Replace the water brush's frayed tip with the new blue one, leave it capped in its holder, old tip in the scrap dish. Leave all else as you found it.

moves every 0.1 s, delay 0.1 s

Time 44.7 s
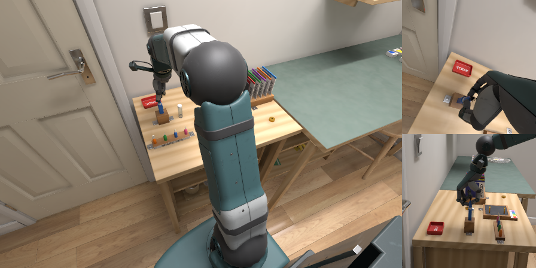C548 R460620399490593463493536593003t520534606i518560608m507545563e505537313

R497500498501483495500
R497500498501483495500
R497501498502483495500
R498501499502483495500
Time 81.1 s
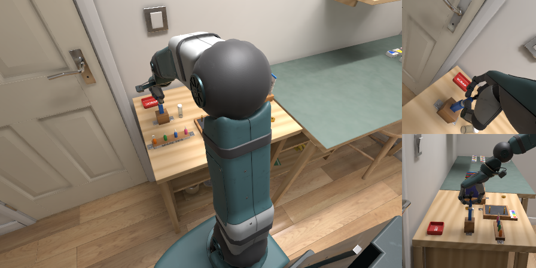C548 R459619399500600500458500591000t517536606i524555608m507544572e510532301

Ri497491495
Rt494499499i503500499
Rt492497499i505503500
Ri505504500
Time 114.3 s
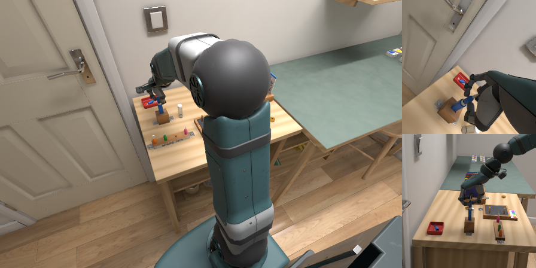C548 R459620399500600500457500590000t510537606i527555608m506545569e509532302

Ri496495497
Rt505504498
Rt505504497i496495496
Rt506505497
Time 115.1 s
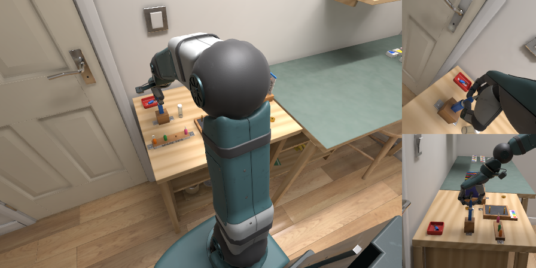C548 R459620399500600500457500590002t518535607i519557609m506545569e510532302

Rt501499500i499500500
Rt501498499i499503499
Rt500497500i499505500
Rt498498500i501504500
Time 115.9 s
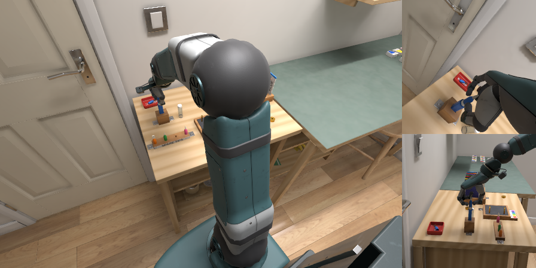C548 R459620399500600500457500590006t512532606i525561609m506545569e510532302

Rt500506499i499493498
Rt505508498i495492497
Rt506508498i495492497
Rt505505499i496495498
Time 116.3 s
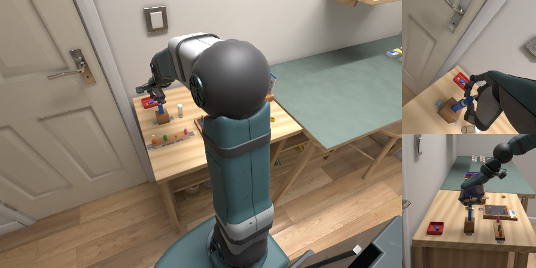C548 R459620399500600500457500590000t510537606i526554607m506545569e509532302

Rt505504498
Rt506504498
Rt506505497i497495496
Rt507505497i497495496
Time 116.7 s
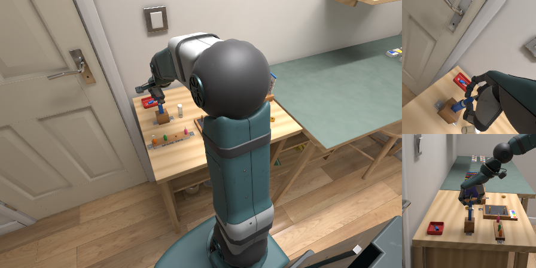C548 R459620399500600500457500590000t512536607i524555609m506545569e510532302

Ri496494496
Rt506506496
hold
Ri501493497
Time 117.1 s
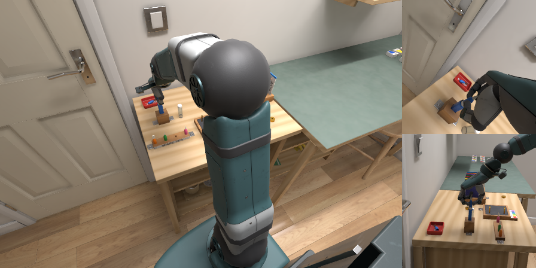C548 R459620399500600500457500590002t518534607i519557609m506545569e510532302

Rt501499500i500502500
Rt500498499i499505499
Rt499497499i499505499
Rt495498500i503502500
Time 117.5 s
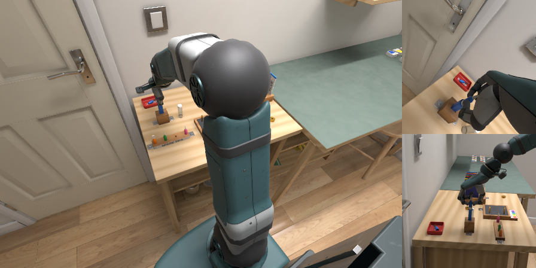C548 R459620399500600500457500590004t520533606i518559608m506545569e509532302

Rt491500500i507499500
Rt490502500i510497500
Rt493503500i507496500
Rt498504500i502494499
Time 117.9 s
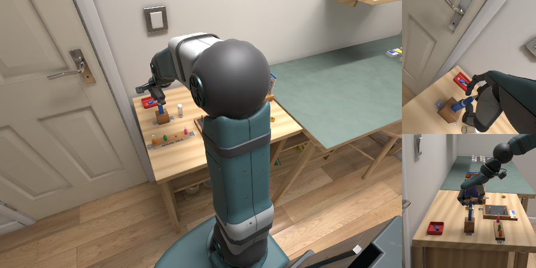C548 R459620399500600500457500590005t510533606i527560608m506545569e510532302

Rt503507499i496492498
Rt505509498i494491497
Rt506506499i496494498
hold
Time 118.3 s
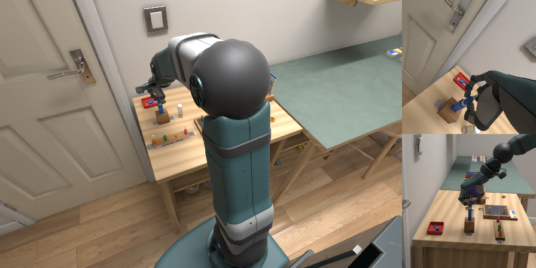C548 R459620399500600500457500590000t510537606i525554608m506545569e510532302

Rt506504498i497495497
Rt506504497
Rt506505496i496495496
Rt506506496
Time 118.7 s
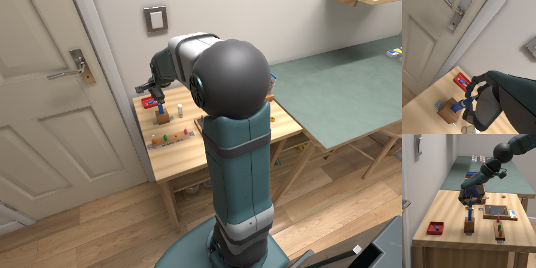C548 R459620399500600500457500590000t513535607i524556609m506545569e510532302

Rt506506496i497494496
hold
Rt504507497
Rt501499500i499501500
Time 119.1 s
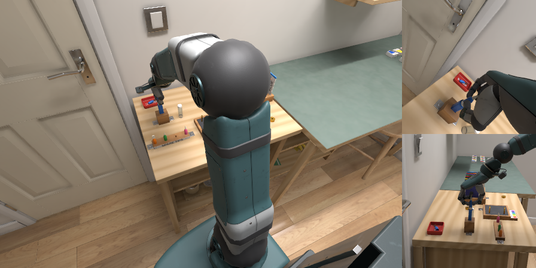C548 R459620399500600500457500590002t518534607i520557609m506545569e510532302

Rt501498500i499504500
Rt500497499
Rt497498499i501503499
Rt493500500i506501500
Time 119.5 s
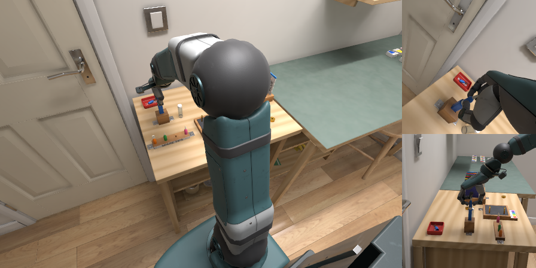C548 R459620399500600500457500590006t519532606i518561609m506545569e510532302

Rt490501501i509498500
Rt490502500i508497500
Rt495503499i503495499
Rt501506499i498493498
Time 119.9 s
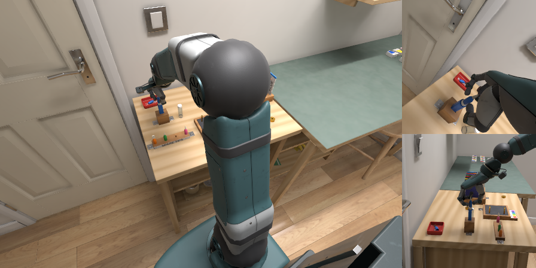C548 R459620399500600500457500590005t510533606i527560608m506545569e509532302

Rt505509498i495491497
Rt507507499
hold
Ri497495497
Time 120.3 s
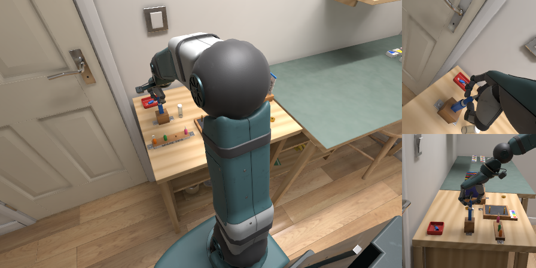C548 R459620399500600500457500590000t510537607i525555608m506545569e510532302

Rt506504497
Rt506504497i496495497
Rt507505496
Ri496494496
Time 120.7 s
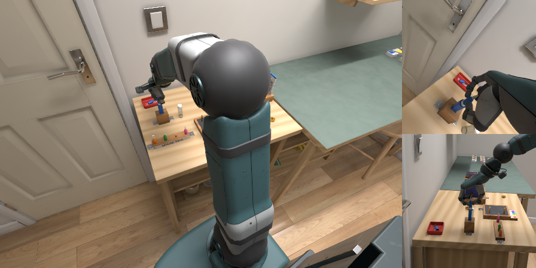C548 R459620399500600500457500590001t514535607i523556609m506545569e510532302

Rt506507496
hold
Rt501500500i499500500
Rt500499500i499503500
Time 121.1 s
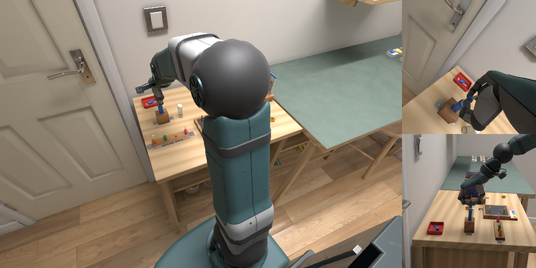C548 R459620399500600500457500590002t519534606i519557609m506545569e510532302

Rt500497500i499505500
Rt499498499i500504499
Rt495499500i504502500
Rt491501500i508498500
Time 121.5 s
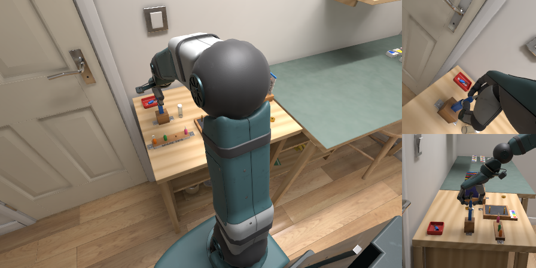C548 R459620399500600500457500590007t518532606i518562608m506545569e510532302

Rt490502500i510496500
Rt494503500i506495500
Rt499505500i500494499
Rt504508498i496492497
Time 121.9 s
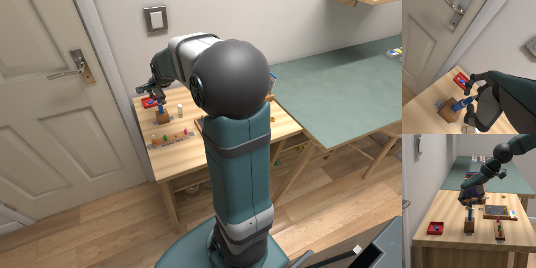C548 R459620399500600500457500590002t508534606i528558608m506545569e509532302

Rt506508498i495492497
Rt505505498
Rt505504498
Rt505504498i496495497
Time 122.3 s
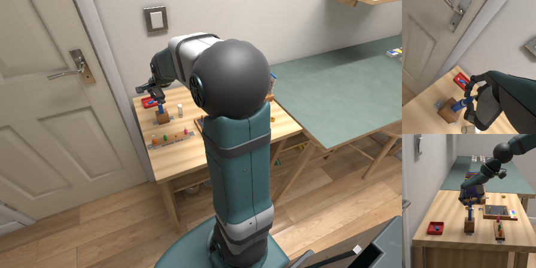C548 R459620399500600500457500590000t511537607i525555608m506545569e510532302

Rt506504497
Rt507505497i496495496
hold
Rt506507496i497494496
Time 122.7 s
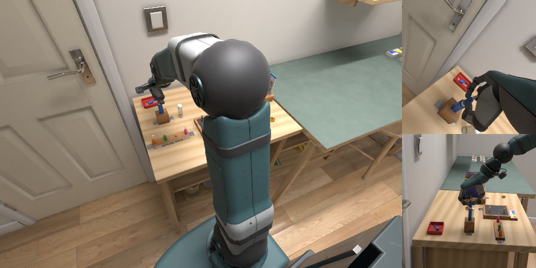C548 R459620399500600500457500590001t515535607i522557609m506545569e510532302

hold
Rt504507496
Rt501499499i499501499
Rt501498499i500504499
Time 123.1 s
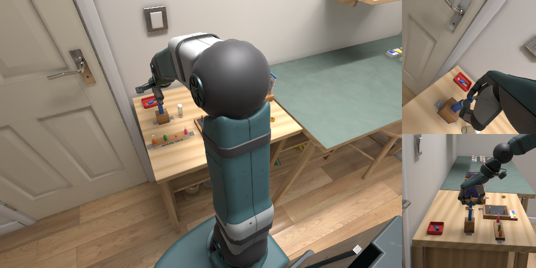C548 R459620399500600500457500590002t519534607i518557609m506545569e510532302

Rt500497500
Rt497498500i503503500
Rt492500500i507500500
Rt489502500i509498500
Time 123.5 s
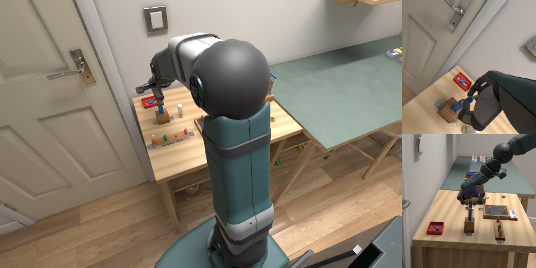C548 R459620399500600500457500590007t518532606i520561608m506545569e509532302

Rt491503500i507496500
Rt496504500i502495500
Rt502506499i497493498
Rt506508498i495491497
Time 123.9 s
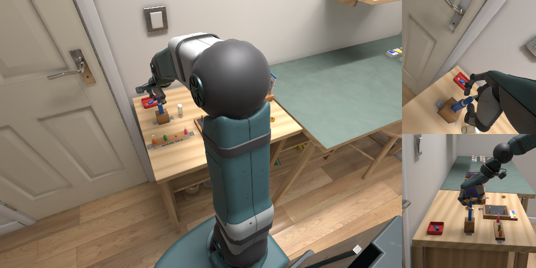C548 R459620399500600500457500590001t508535606i528557608m506545569e509532302

Rt506506498
hold
Rt505505498i496495497
Rt506504497
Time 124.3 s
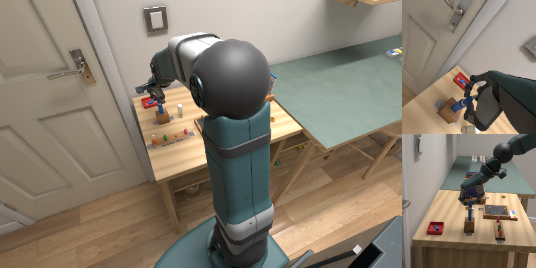C548 R459620399500600500457500590000t511537607i526554608m506545569e510532302

Rt507505497i496495496
Ri496494496
Rt506506496
Rt506507496i498493496
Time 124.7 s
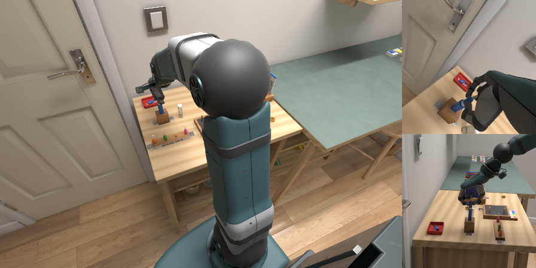C548 R459620399500600500457500590001t515535607i521557609m506545569e510532302

hold
Rt501499500i499500500
Ri499503500
Rt500498499i499505499
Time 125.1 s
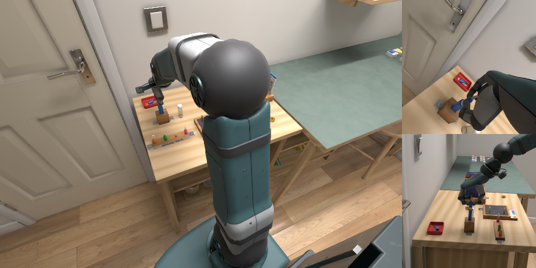C548 R459620399500600500457500590002t519534607i519557609m506545569e510532302

Rt498498499i501504499
Rt494499500i505501500
Rt491501500i509498500
Rt490502500i509496500
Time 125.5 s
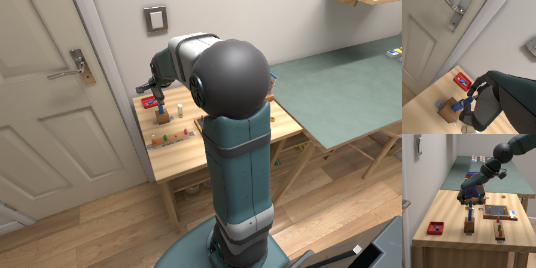C548 R459620399500600500457500590007t515532606i521562608m506545569e510532302

Rt495503500i505495500
Rt500505499i499494499
Rt504508498i495492497
Rt506508498i495492497
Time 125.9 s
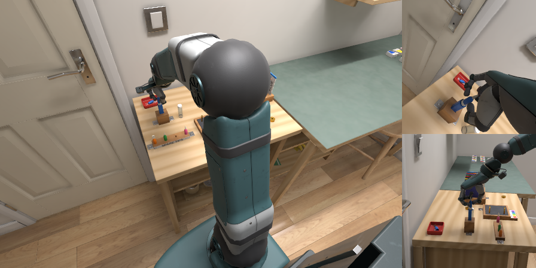C548 R459620399500600500457500590001t509535606i528556608m506545569e509532302

Rt505505499i496495498
Rt506504498
hold
Rt506505497i497494496
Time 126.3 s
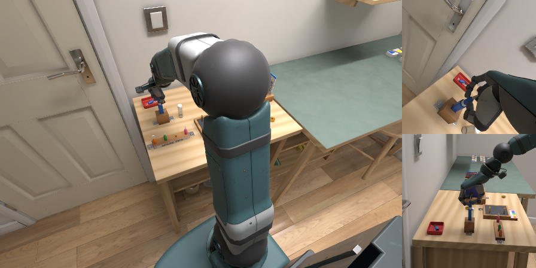C548 R459620399500600500457500590000t512536607i524555609m506545569e510532302

Rt506505497
Rt506506497i497494496
Rt505506497i497494496
Rt505507496
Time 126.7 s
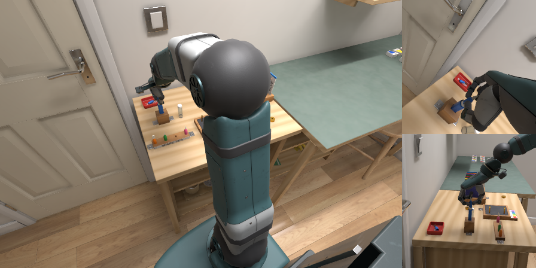C548 R459620399500600500457500590001t517535607i521557609m506545569e510532302

hold
Rt501499499i499502499
Rt500497499i499505499
Rt499497500i500504500
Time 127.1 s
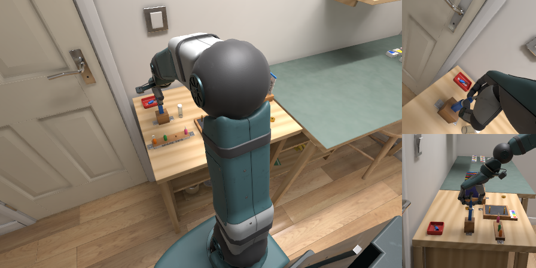C548 R459620399500600500457500590003t520534606i518558608m506545569e509532302

Rt495498500i503502500
Rt491500500i508499500
Rt489502501i509497500
Ri506496500
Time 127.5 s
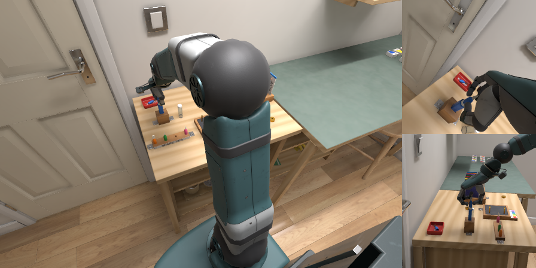C548 R459620399500600500457500590006t513532606i524561608m506545569e510532302

Rt498504500i501495499
Rt503507498i497492498
Rt506509497i496491497
Rt506506499i496494498
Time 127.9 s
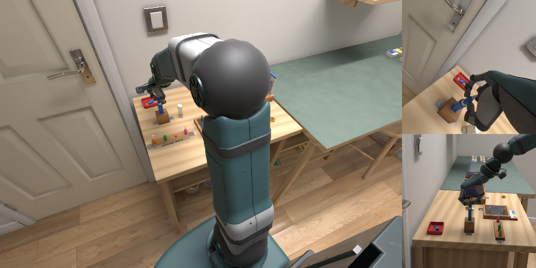C548 R459620399500600500457500590000t509536606i526555607m506545569e509532302

Rt505505498
Rt505505498i496495497
Rt506505497i497495496
Rt507505497i497495496
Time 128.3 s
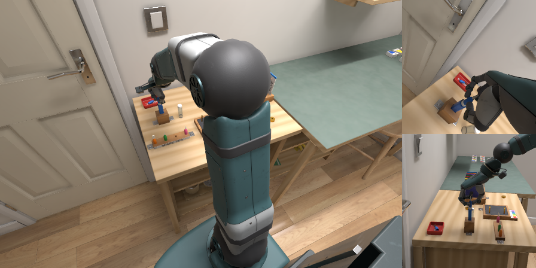C548 R459620399500600500457500590000t511536607i524555609m506545569e510532302

Ri497494496
Rt506506496i496494496
Rt505507496
hold
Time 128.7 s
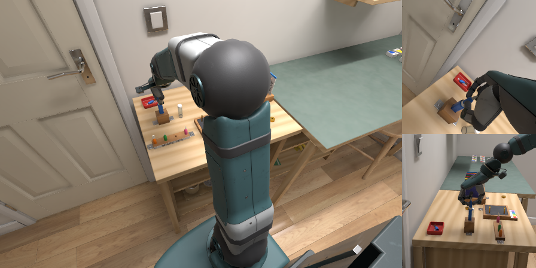C548 R459620399500600500457500590002t517535607i519557609m506545569e510532302

Rt501499499i500501499
Rt501498499i500504499
Rt500497500
Rt497498500i502503500
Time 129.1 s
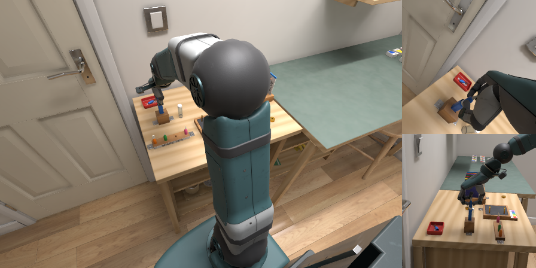C548 R459620399500600500457500590004t519533606i518559608m506545569e510532302

Rt493499500i506500500
Rt490501500i509498500
Rt491502500i508497500
Rt495503500i503495500
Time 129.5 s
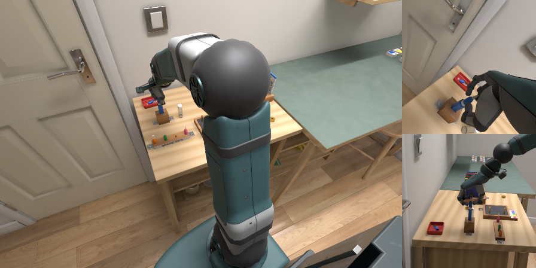C548 R459620399500600500457500590005t511532606i526560608m506545569e510532302

Rt501506499i498493499
Rt505509498i495491497
Rt506507498
Rt505505499
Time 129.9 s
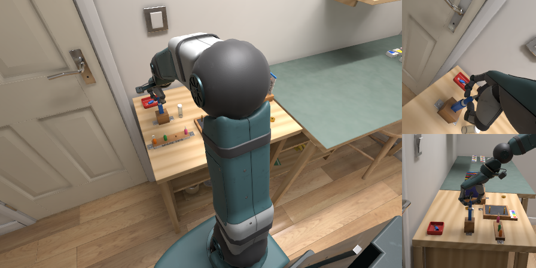C548 R459620399500600500457500590000t510537606i526554608m506545569e509532302

Rt505504498i496495497
Rt506504498
Rt506504497
Rt507505497i497494496
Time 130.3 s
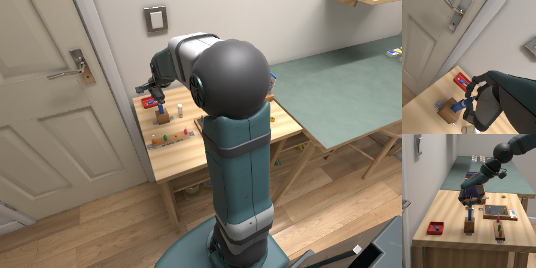C548 R459620399500600500457500590000t513536607i524556609m506545569e510532302

Ri497494496
Rt505506496i497494496
Rt504507496
Rt501499500i498500500
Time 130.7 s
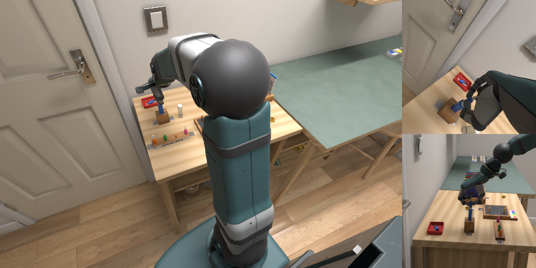C548 R459620399500600500457500590002t518534607i519557609m506545569e510532302

Rt501499499i499503499
Rt501497499i500505499
Rt499498500
Rt494499500i504501500
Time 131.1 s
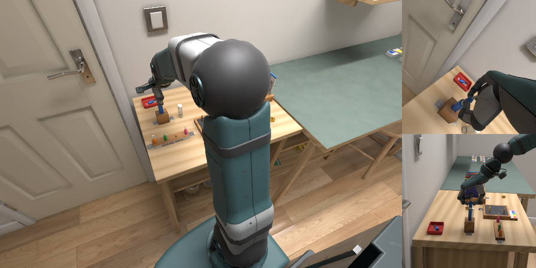C548 R459620399500600500457500590006t520532606i518561608m506545569e510532302

Rt490501500i508498500
Rt489502500i509496500
Rt494503500i506496500
Rt499505500i500494499
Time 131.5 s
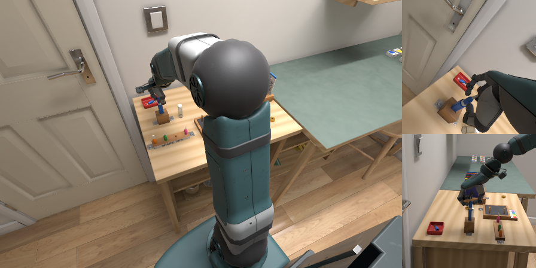C548 R459620399500600500457500590005t510533606i526560608m506545569e509532302

Rt504508499i496492498
Rt506508498i495491497
Rt506505499i496494498
Rt506504498
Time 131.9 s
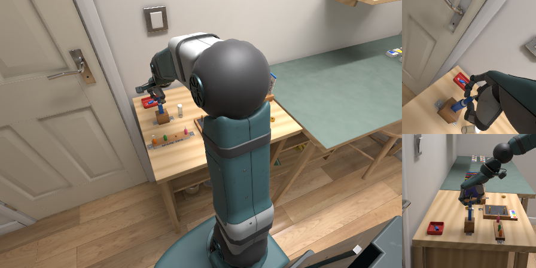C548 R459620399500600500457500590000t510537607i526554608m506545569e510532302

Ri496495496
Rt506505497
Rt507506496i497495496
Ri497494496
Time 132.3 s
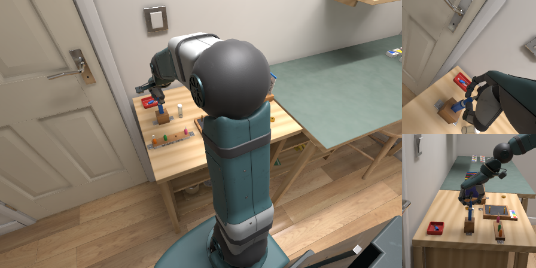C548 R459620399500600500457500590000t512535607i523556609m506545569e510532302

Rt506506496i497494496
hold
Rt504507496
Rt501499500i499501500
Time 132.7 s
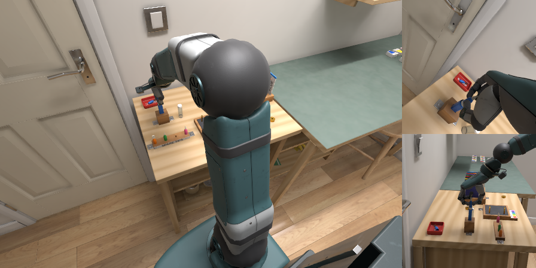C548 R459620399500600500457500590002t519534607i519557609m506545569e510532302

Rt501498500i499504500
Rt499497500i499505500
Rt496498499i502503499
Rt492500500i507500500
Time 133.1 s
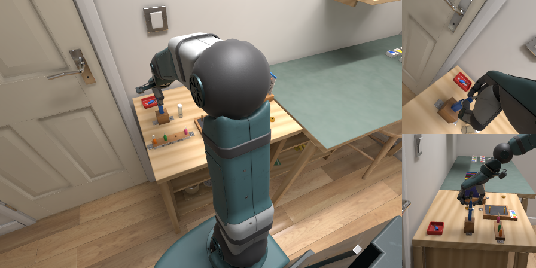C548 R459620399500600500457500590005t520533607i518561609m506545569e509532302

Rt490501500i510497500
Rt492502500i508496500
Rt497504500i503495499
Rt502507499i497493498
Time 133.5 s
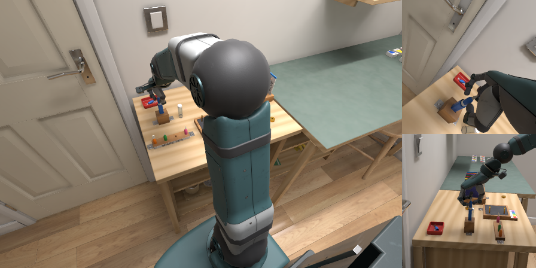C548 R459620399500600500457500590004t509533606i528559608m506545569e509532302

Rt505509498i494491497
Rt506506498
hold
Ri497495497
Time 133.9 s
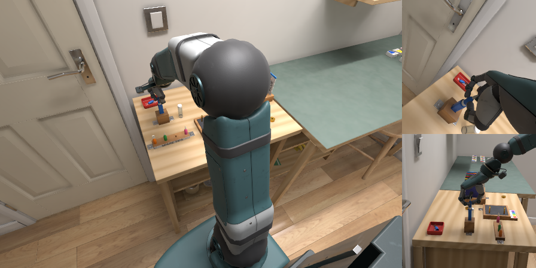C548 R459620399500600500457500590000t511537607i525555608m506545569e510532302

Rt506504497
Ri496495496
Rt507505497
Ri497494496
